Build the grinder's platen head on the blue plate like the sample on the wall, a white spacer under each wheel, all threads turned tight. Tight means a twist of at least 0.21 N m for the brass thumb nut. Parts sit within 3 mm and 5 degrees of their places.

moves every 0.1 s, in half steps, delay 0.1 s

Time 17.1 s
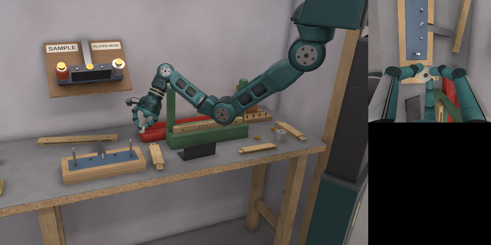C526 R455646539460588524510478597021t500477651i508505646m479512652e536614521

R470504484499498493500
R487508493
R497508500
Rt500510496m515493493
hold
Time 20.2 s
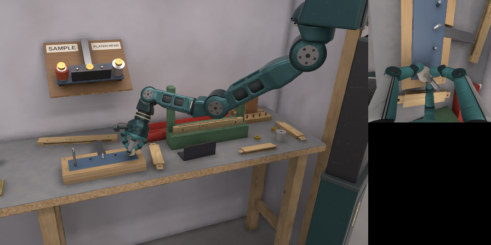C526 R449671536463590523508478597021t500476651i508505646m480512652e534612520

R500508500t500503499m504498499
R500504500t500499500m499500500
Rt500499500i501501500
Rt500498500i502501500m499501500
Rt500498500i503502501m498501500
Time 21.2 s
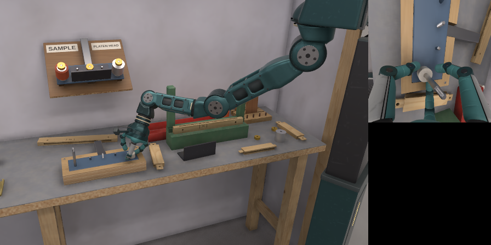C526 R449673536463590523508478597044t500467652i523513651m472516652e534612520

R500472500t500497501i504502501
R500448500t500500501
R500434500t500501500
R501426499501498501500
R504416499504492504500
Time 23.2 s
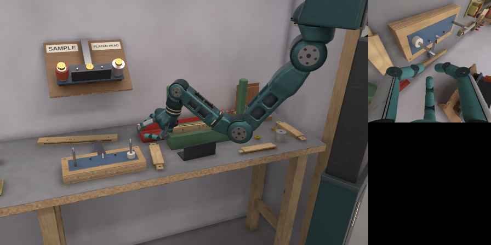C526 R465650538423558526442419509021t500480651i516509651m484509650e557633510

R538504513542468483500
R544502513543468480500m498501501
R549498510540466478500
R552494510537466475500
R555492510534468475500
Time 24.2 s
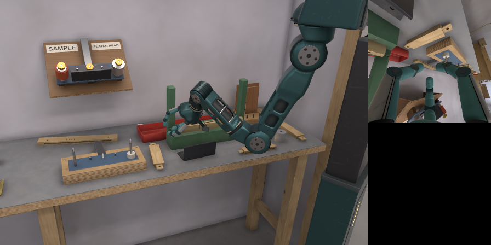C526 R494649545434573518443468424031t500476652i521512653m479512653e574641506

R555510516517454480500
R555514519516452485500
R552518521516450487500
R551520520514448492500
R548522520513448493500
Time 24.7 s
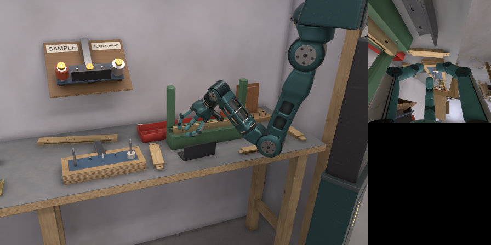C526 R508653549442581502480488403031t500476652i521512653m479512653e587643505

R545524520510450496500
R544524519510452499500
R541524519508456500500
R534524517506462503500
R528522514504468504500
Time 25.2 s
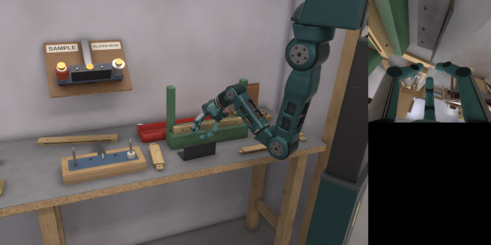C526 R520660554447583484524497403031t500476652i521512653m479512653e594644504

R521520510504476504500
R511516506503484503500
R506512503
R501508501500498500500
hold
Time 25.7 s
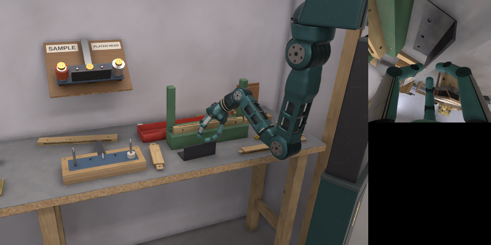C526 R524664556448582477540500408031t500476652i521512653m479512653e595644503

hold
R497516494500498500500
R494532489
R494538491
R499536496
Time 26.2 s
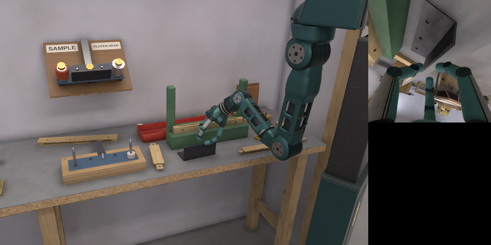C526 R524669555448582476541500409031t500476652i521512653m479512653e596644501

R500530497
R500522500t500503500i497499500m503498500
R500516500t500505500i496497500m505497500
R500512500t500507500i493496500m507496500
Rt500510500i490494500m507496500
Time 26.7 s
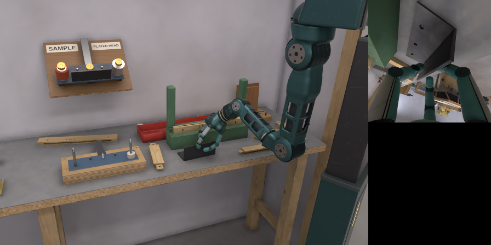C526 R524675554448582476541500409024t500480652i518510653m483510653e597644499

Rt500507497i491495495m509495495
Rt500501500i498499500m502499500
Rt500503499i498499499m502499499
Rt500514494i486492493m513492493
Rt500524486i474485480m526485480
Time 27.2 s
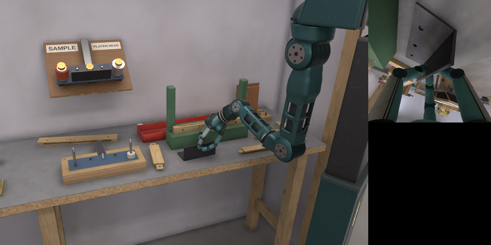C526 R523676554448582476541500409009t500486653i510506651m490506651e597644499

Rt500528482i471483475m528484476
Rt500527482i475485478m524486480
Rt500526484i476486481m522487482
Rt500525484i477486481m523486480
Ri478486481
hold
Ri478486482m523487481
Ri478486482
Ri479486482
R501496501t500527483i477486481m524486479
R501488501t500528482i476485480m525485478
R501478501i476485479m525485477
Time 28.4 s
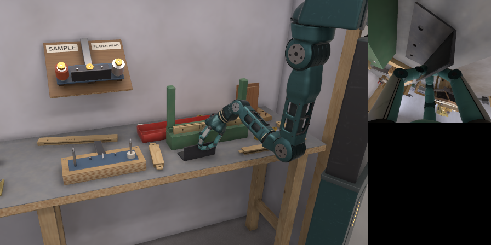C526 R524676554448582476541499409001t500487652i506503649m494503649e597644499

R500464500i474485477
R500456500501498501500t500528482i473485476
R501448501m525486478
R503452500
R501464501
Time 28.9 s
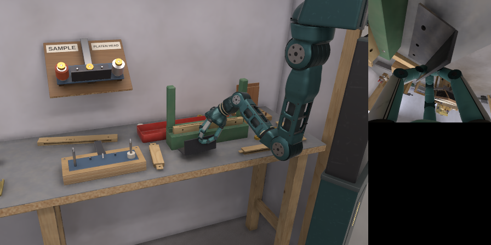C526 R524666554448582476542499409001t500486652i506503649m495503649e595644502

R500478500
R500486500
hold
R503494500
hold
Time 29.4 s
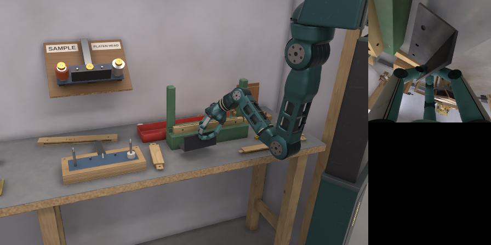C526 R523663555448582476542499409001t500486652i506503649m495503649e595644503

hold
hold
R483478494
R459462490503502503500
R436452484
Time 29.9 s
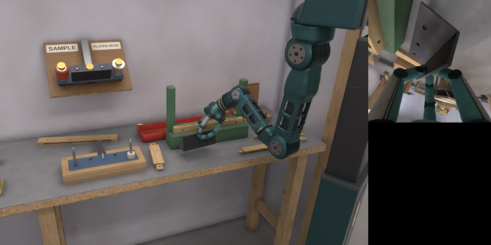C526 R519660554448582476541500409001t500486652i506503649m495503648e593644505

R424448480
R415444477504500501500
R412446477
R411448476
R412450474503502503500
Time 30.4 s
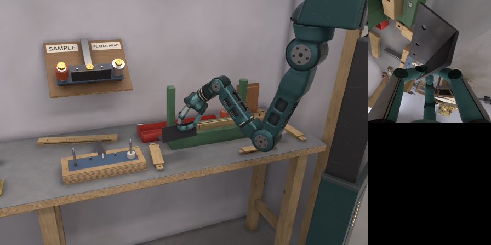C526 R495647548448582478541501409001t500486652i506503649m495503648e576640514

R412452471
R412454469
R411458467
R411462467503502503500
R410466466
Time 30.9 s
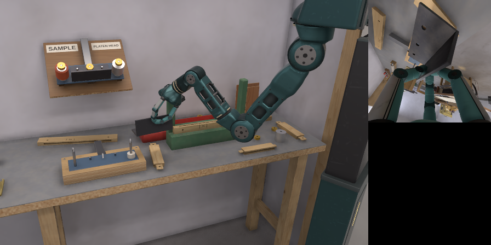C526 R470638539447582479540502408001t500486652i506503649m495503648e556632516

R410470463503502503500
R412476460
R414484459503502503500
R414494459504502504500
R417506456504502504500
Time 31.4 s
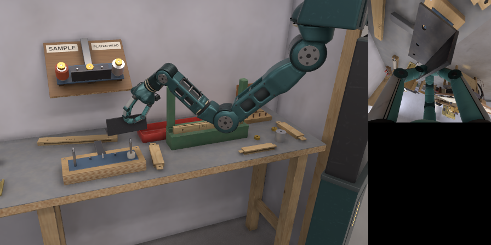C526 R445634528446582481538504408001t500486652i506503649m495503648e539620511

R427524457506504506500
R438540460506504506500
R456558470507504504500
R473564482506506503500
R492560491
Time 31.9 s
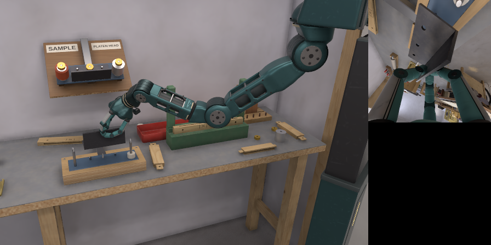C526 R428649519444582486535508407001t500486652i506503649m495503648e532614504

R500542500
R504522504
R506506503
R504496501
hold
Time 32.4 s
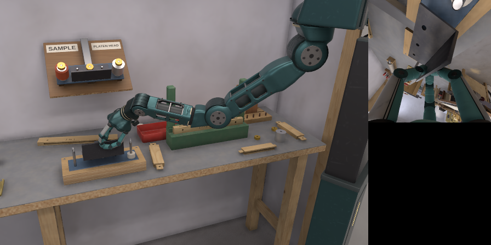C526 R428656518444581487534508406001t500486653i506503649m495503648e533614504

hold
hold
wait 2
R506490500
hold
R506490500
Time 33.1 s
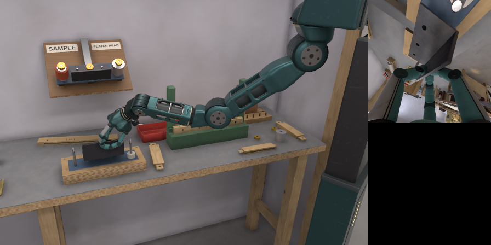C526 R428656519444582487534509406001t500486652i506503649m495503648e533614504

hold
hold
R501500501504500504500
R500506503507500504500
R503510503
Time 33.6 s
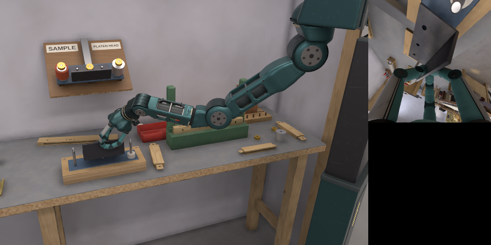C526 R428657519443581488534510406001t500486652i506503649m495503648e533615504

R503508500
R504508501
R504508501
R504508501
R504506499
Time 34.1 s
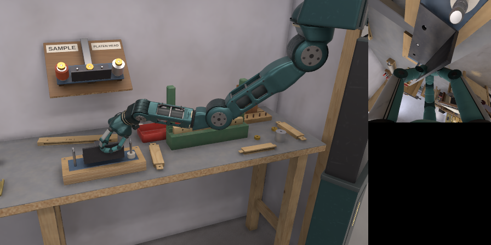C526 R428661519443581489534511407001t500486653i506503649m495503648e533615504

hold
hold
hold
hold
R503498500
R503508500499500501500t500522487i479488483m519489485
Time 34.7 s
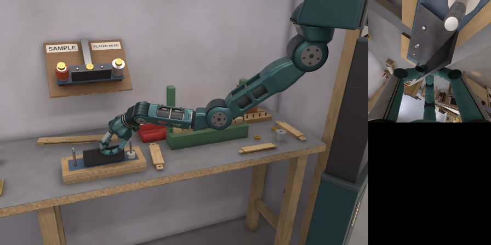C526 R428663519443581489534511407001t500486653i506503649m495503648e533615504

R503506500t500508496i492496495m507496495
R503500500t500499500i501500500m499500500
Rt500499500
Rt500498500i501501500m499501500
R503504500501500499500t500498499i501501499m499501499
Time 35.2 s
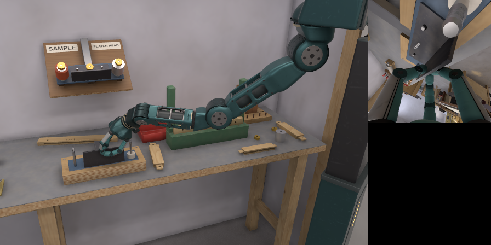C526 R428663519442580488534511407006t500483653i508504650m493504649e533615504

Rt500495499i506503500m495503500
Rt500492499i510506501m490506502
R503502500t500495500i510506502m490506503
Ri507504502m492505503
R503488500
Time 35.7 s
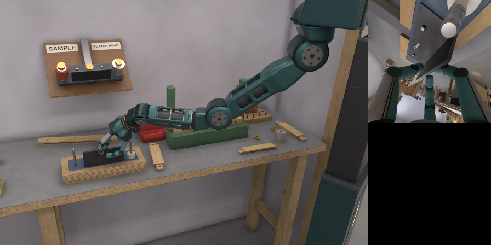C526 R428664519442581489534511407025t500476652i517510651m484509651e533615504

R504468501500502500500i502501501
R517458503499510501500t500495500i506504500m494504500
R540460506494522503500t500489500i511506500m489506500
R562464509491532506500t500485500i514508500m485508500
R578466513489540508500t500485500i514508500m485508500
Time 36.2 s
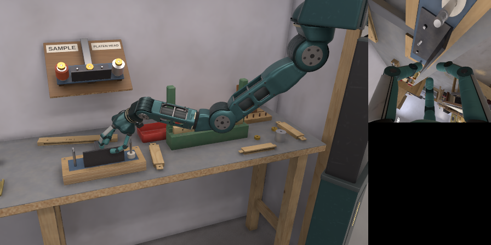C526 R434655520440580493523509403045t500468652i526515652m474515652e540622502

R586468516486546508500t500490500
R588472520484548510500
R590476523484548513500m498501500
R593482526483546514500
R595488530482546515500
